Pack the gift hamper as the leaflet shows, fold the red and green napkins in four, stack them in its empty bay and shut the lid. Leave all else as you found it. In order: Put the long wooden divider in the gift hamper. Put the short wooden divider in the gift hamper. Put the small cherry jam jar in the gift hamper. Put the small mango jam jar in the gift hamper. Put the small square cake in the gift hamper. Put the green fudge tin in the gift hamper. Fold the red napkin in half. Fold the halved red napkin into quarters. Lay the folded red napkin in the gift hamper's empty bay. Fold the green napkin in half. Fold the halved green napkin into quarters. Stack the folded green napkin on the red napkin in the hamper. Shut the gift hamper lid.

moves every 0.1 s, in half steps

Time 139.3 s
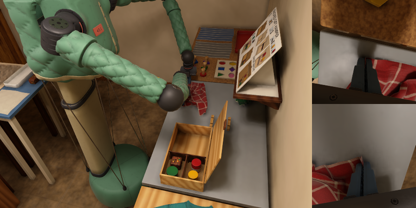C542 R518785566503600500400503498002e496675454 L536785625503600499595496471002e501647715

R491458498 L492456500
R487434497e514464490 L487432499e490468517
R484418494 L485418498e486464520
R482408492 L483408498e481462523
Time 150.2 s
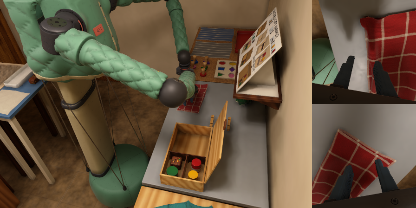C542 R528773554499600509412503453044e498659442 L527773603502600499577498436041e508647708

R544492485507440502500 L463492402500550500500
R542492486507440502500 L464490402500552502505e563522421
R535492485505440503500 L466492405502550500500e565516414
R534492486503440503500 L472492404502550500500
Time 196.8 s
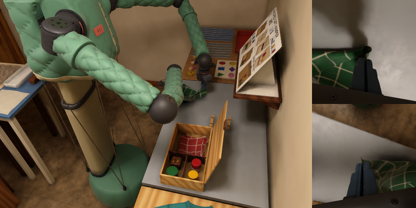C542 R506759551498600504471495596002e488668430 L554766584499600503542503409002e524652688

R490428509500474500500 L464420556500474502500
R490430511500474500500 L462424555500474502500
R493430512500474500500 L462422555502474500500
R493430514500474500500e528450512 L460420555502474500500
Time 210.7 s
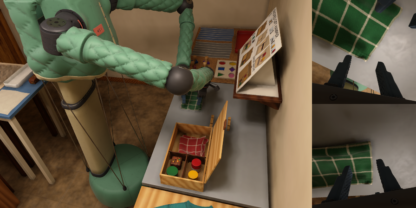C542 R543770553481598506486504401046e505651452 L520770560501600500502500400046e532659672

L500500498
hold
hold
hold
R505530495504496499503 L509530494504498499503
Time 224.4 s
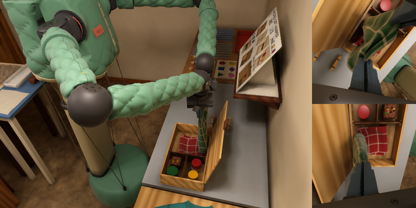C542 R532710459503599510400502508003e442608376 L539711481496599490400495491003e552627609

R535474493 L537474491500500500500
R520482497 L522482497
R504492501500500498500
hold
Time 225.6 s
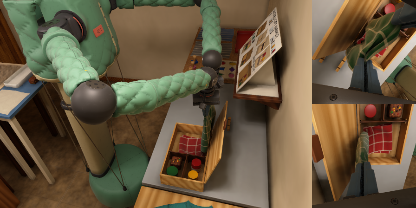C542 R537707458504599510400503508003e444607377 L544708480496599490400495491003e553625609

hold
hold
hold
R499498502
hold
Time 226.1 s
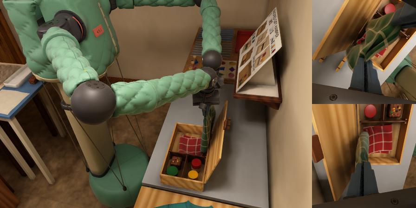C542 R537707458504599510400503508003e444607377 L544708479496599490400495491003e553625609

R500504502 L501502504
R507518502 L507518504
R507532504 L508532506
R496534507 L496536509
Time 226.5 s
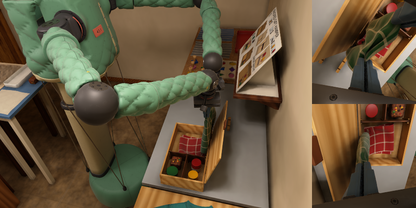C542 R538711458504599510400503508003e446609378 L546712480496599490400495491003e552627609

R482532511 L482534511
R468530512e504516501 L470530512
R458528512e502516501 L460528514
R452526514e498518499 L452526516
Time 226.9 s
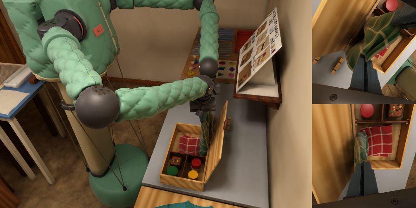C542 R534718460504599510400503508003e445612377 L541718481496599490400495491003e552631610

R450526514e495522497 L450528516
R450524514e495518497 L450524514
R458524512 L460524512
R477512508 L478512510
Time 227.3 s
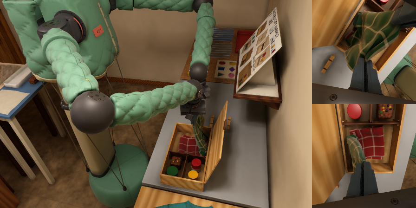C542 R524724462504599510400503508003e442615375 L531725484496599490400495491003e551635610

hold
hold
hold
hold
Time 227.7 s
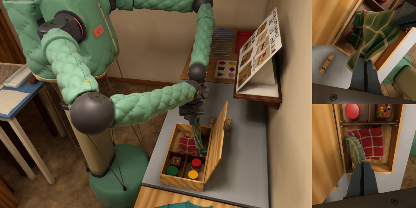C542 R522725463504599510400503508003e441615375 L530726484496599490400495491003e551636610

hold
hold
hold
hold
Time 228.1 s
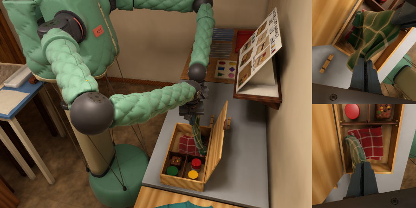C542 R522725463504599510400503508003e441615375 L530726484496599490400495491003e551635610

hold
hold
R475516508 L475516508
R452534514 L452534514
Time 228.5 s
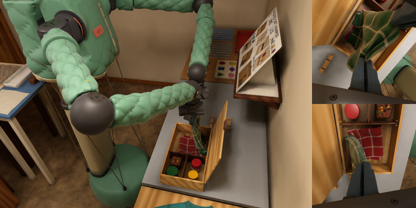C542 R521727463504599510400503508003e441616375 L528727485496599490400495491003e551636610

R440544517 L440544517
R440542517e496528499 L441542519
R442542516e498524500 L441542519
R444542516e496526499 L443542518
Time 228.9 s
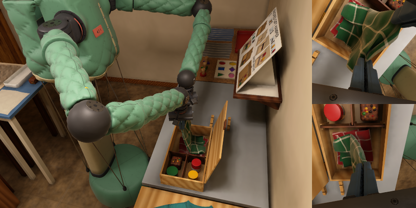C542 R509736466504599510400503508003e438621374 L516737488496599490400495491003e550643609

R444542516e496526499 L445544518
R444542516 L444544516
R444542516 L442542516
R448540515500500502500 L446536515
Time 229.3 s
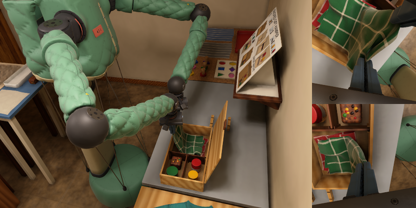C542 R498745469504599509400503508003e435627373 L505746490496599489400495491003e548650608

R466524511 L466524512
hold
L499498504
hold
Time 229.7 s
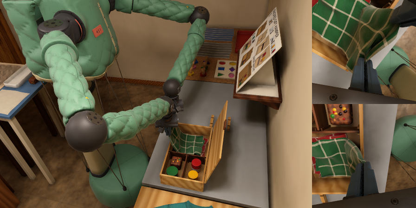C542 R493749470503599510400502508003e434630373 L499750492496599490400495491003e547653607

hold
hold
R529502493500502500500 L525500494500502498500
R560506483500504500500 L554506487500504498500
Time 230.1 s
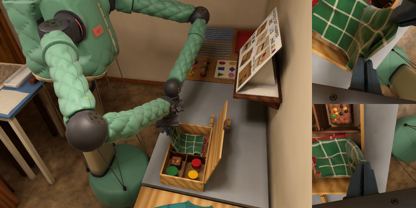C542 R495750469503599510400502509003e435630373 L501750491497599489400496492003e547653607

R571514480499504502500e544502520 L566512484500506498500
R568520483499504502500e549502523 L562518485500506498500
R563528487500504500500e545512524 L557528488500506498500
R557534488500504500500e541518523 L549534490500506498500
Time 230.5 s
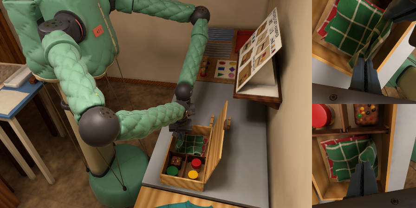C542 R510755465502599510401501512003e443630377 L515755488497599490400496496003e548653606

R549540488500504500500 L543538489
R543542489500504500500 L539542490500504498500
R536548489 L533548492
R531548492 L527548493498502499500
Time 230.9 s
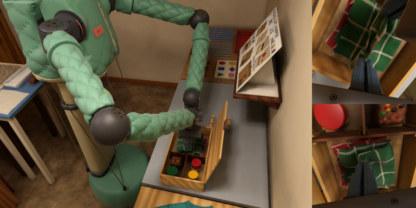C542 R520765462501599510401500514003e450636381 L524765485497599490400497499003e546657604

R524550496 L524546496
R520544497500502500500e531528525 L518544498500502498500
R514540499e526526522 L514538499
R510530500 L508530498
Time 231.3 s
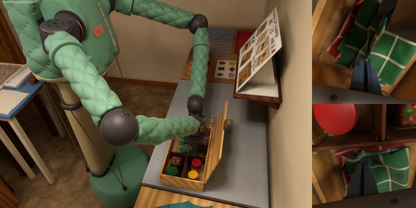C542 R525775461501599511401500515003e454641385 L529775484498599489400498500003e544662601

R502516500498500499500 L502516501
hold
L499496502
hold
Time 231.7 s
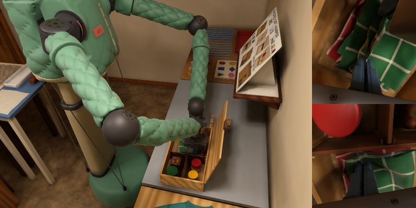C542 R526778461502599510401500515003e455643386 L529778484498599489400498500003e544663601

R500498502500500498516 L500496502500500498516
R510496500497500486500 L513496501497500486500
R522492497491500471518 L525492500491500473521
R530490495488500462500 L536490495489500464500
